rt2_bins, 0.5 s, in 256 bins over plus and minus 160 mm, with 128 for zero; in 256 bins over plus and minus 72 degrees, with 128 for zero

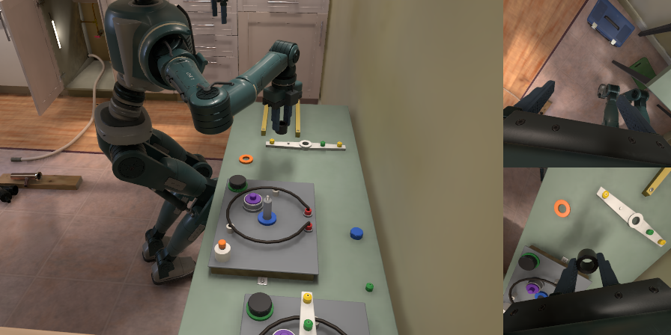R 306 -379 159, 0 0 -100, 94 34 0, 34. L 387 402 250, 0 0 -100, 0 -100 0, 110. Base. Camera -157 -1280 741, 31 75 -59, 92 -38 0

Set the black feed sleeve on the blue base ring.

0 128 128 128 128 128 128 189 128 128 128 128 128 128 0 115 63 117
